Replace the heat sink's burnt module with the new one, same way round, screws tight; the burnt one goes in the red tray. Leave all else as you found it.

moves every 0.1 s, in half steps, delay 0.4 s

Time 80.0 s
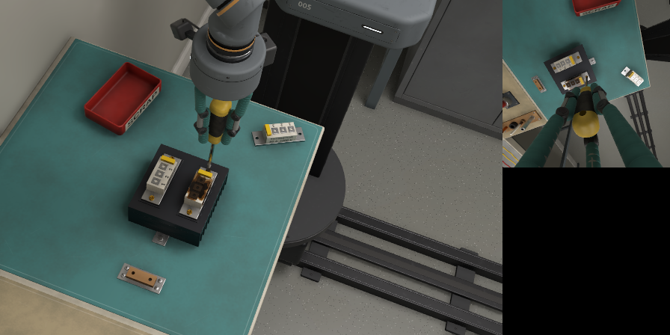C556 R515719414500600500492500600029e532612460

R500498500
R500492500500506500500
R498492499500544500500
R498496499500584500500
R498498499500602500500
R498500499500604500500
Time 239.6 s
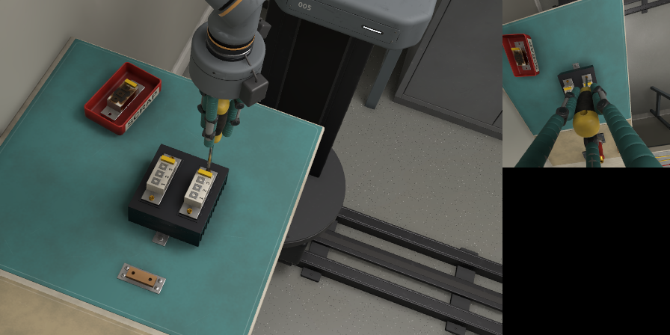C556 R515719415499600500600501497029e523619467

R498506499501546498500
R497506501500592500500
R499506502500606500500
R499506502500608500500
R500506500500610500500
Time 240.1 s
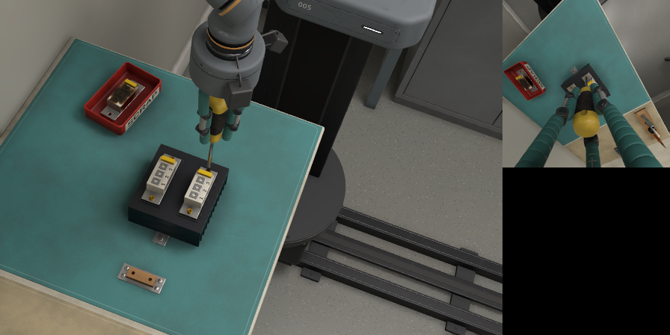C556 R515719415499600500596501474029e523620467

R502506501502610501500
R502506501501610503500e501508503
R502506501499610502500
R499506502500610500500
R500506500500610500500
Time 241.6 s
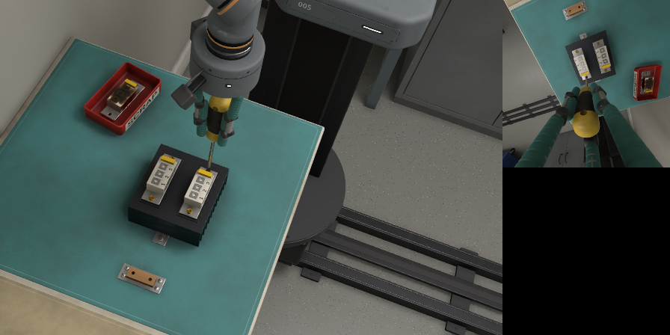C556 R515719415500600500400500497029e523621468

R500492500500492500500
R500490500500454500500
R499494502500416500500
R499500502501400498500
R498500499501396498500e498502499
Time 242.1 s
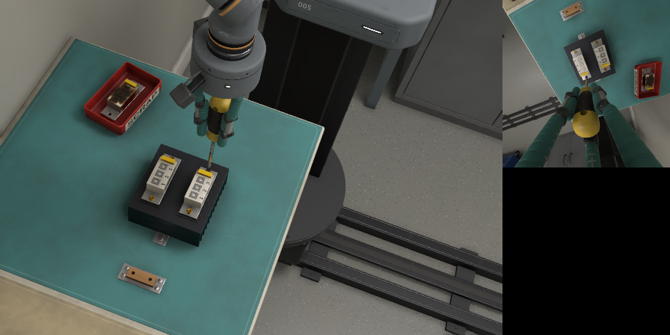C556 R515719415500600500400500497029e523620468

R498500499500394500500
R499498502500394500500
R499498502501396498500
R498500499501396498500
R496500499500396500500
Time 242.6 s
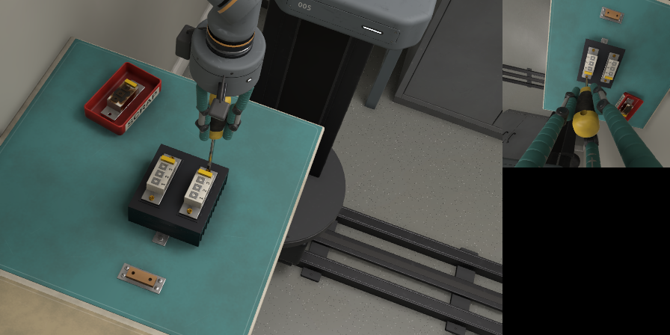C556 R515718415500600500434500425029e523620468

R499500497500394500500
R501500498501394498500e499506504
R498500499501394498500
R498500499499396497500
R501500498501396498500
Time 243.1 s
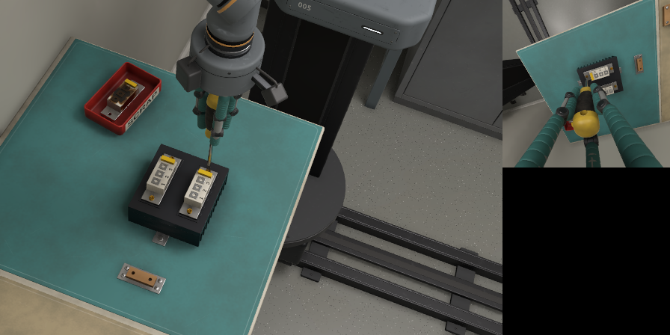C556 R514718415500600500528500404029e523619468

R501500498500394500500
R501500498500394500500
R501498498500394500500
R501498498500396500500
R501500498501396498500
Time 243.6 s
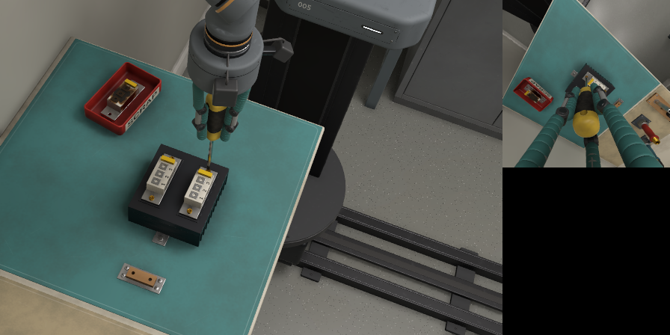C556 R515718415500600500596500472029e523620468

R502500501501396498500
R502500501500396500500
R502500501500394500500
R503500499500394500500e499508502
R503500499500402500500
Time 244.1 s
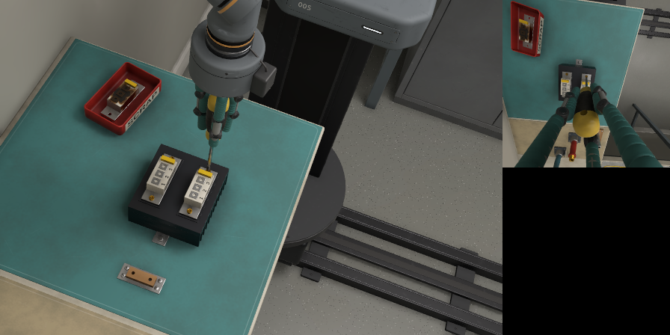C556 R515718414500600500575500566029e523619467

R501506503500440500500
R500510500500486500500
R498508499500538500500
R498504499500580500500
R498504499500598500500
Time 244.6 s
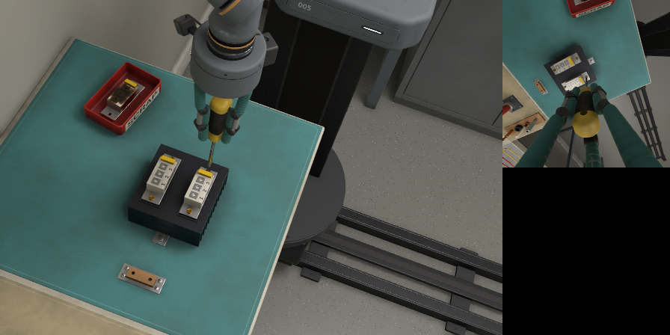C556 R515718414500600500491500600029e523620467

R498504499500602500500
R498504499500602500500
R499504502499602502500
R499504502499602502500
R497504501500602500500
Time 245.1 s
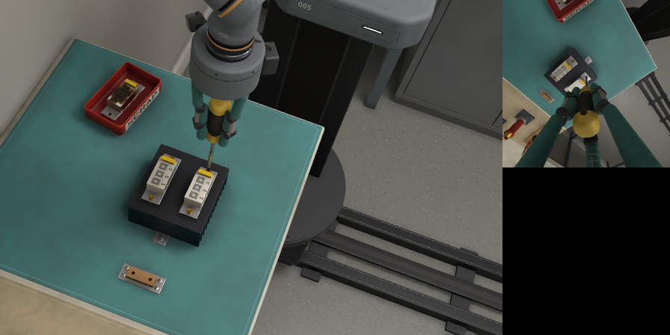C556 R515719414500600500545500589029e523620467

R497504501500602500500e497508501
R497504501500594500500
R499504502500558500500
hold
R500502500500504500500
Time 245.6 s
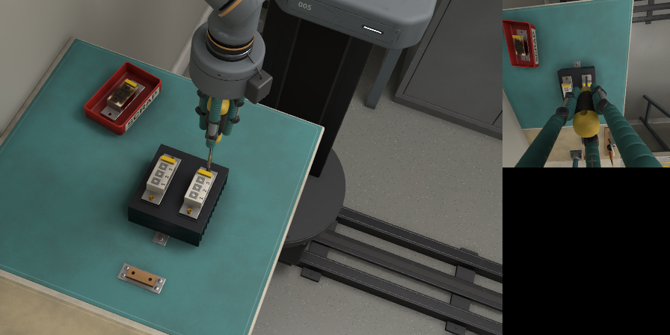C556 R515719415500600500599500513029e523620467

hold
hold
R499504502500546500500
R499504502500592500500
R499504502500608500500
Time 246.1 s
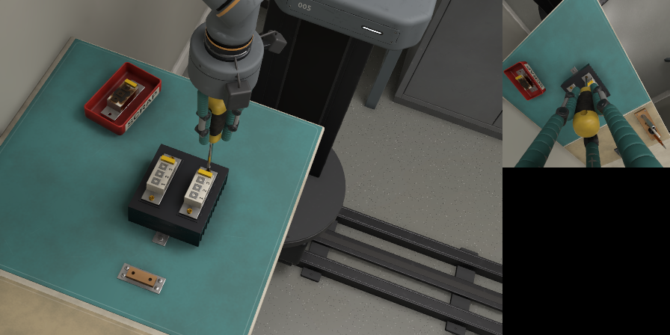C556 R515719415500600500598500478029e523620467

R499504502502608501500
R502504501502608501500
R501504503499610502500
R501504503499610502500e500506506
R502504501500610500500
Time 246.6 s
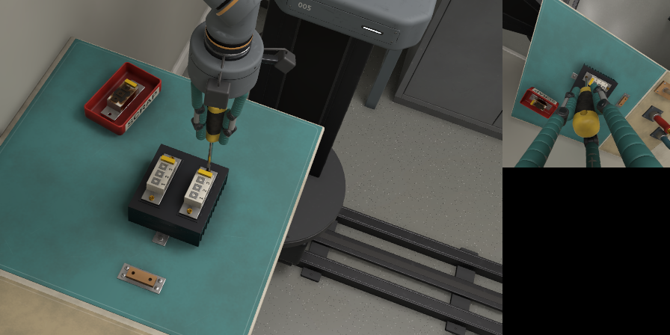C556 R514719415500600500565500424029e523620467

R502504501500610500500
R502504501502610501500
R503504499502610501500
R503504499500610500500
R500504500500610500500
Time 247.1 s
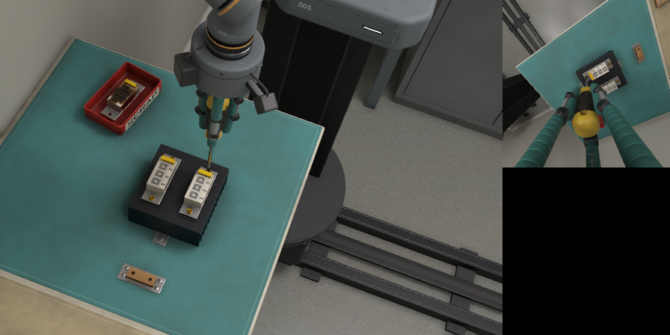C556 R515719415500600500467500405029e523621468

R501504498500602500500
R501504498500564500500e499506502
hold
hold
R500504500500500500500
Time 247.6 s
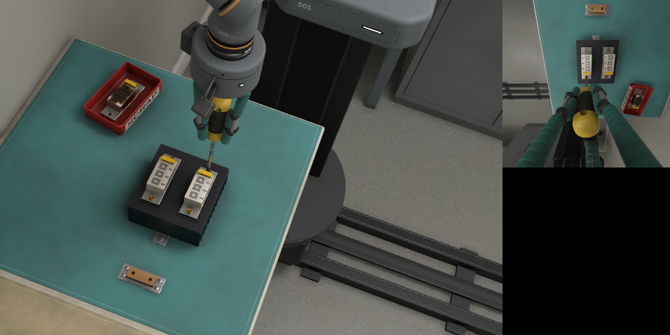C556 R515719415500600500402500479029e523620468

hold
R500502500
R500496500
R500492500500492500500
R500492500500456500500
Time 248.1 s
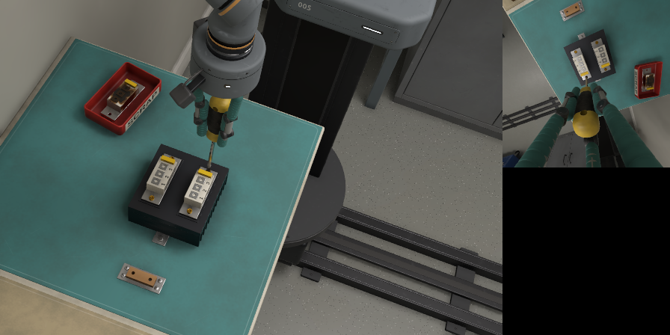C556 R515719415500600500400500498029e523621468

R499496502501416498500
R499498502501398498500
R497500501500396500500
R497500501500396500500
R500500500500394500500
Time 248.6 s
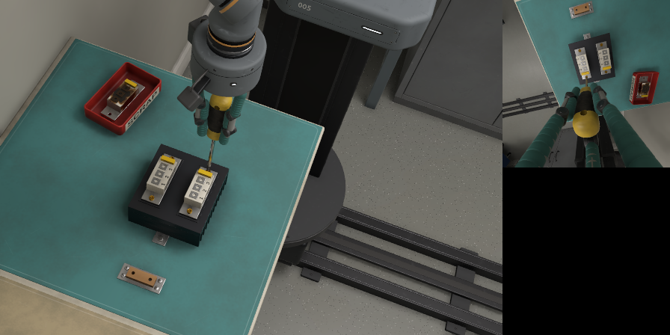C556 R515718415500600500406500465029e523620468

R498500499500394500500
R496500499501396498500
R498498499501396498500e497504501
R500500500500394500500
R500500500500394500500
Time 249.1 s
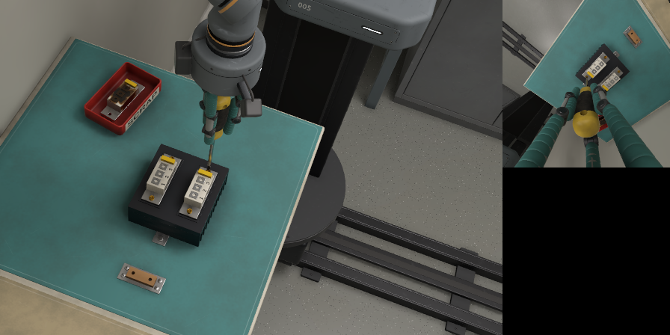C556 R515718415500600500479500402029e523620468

R499500497501394498500
R500500496501394498500
R499500497501396498500
R500498500500396500500
R500498500500394500500
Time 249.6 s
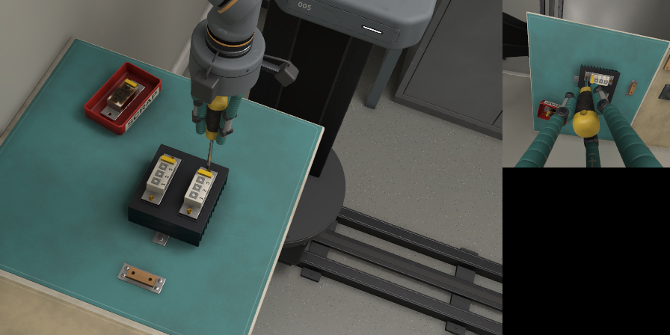C556 R515718415500600500571500430029e523620468

R501500498501394498500
R501500498501396498500e497508501
R503500499500396500500
R502500501500394500500
R502500501501394498500
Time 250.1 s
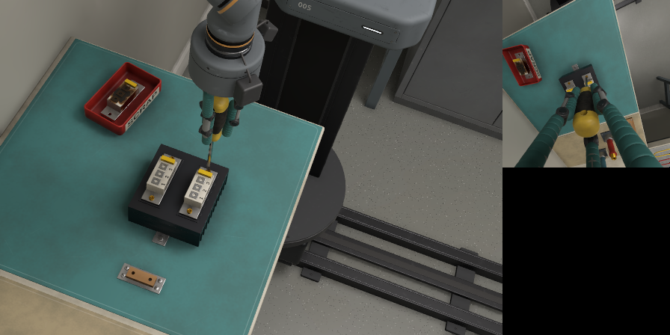C556 R514718415500600500598500522029e523619467

R501500498501396498500
R501498498500396500500
R502500501500402500500
R502506501500440500500
R500512500500486500500
